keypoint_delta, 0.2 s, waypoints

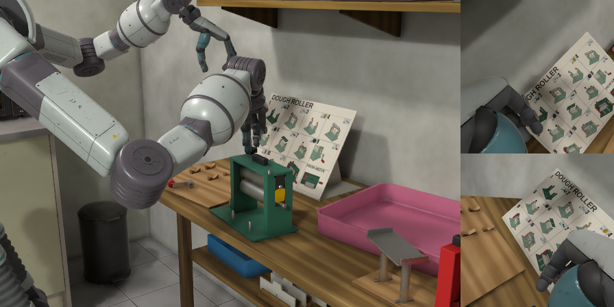R 59 428 1561, 0 100 1, 36 -1 93, 32, tips 22 21 153, 22 92 155, 9 54 92. L -53 246 1887, 0 100 0, -97 0 -26, 52, tips 21 -22 153, 30 -94 155, 5 -94 154. Camera 1433, 0 28 96, 100 1 0

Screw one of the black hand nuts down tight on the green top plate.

R495500505502500504499500495t501503500i499500500m500500500 L500500500496500499504500502t500500500i500501500m500500500
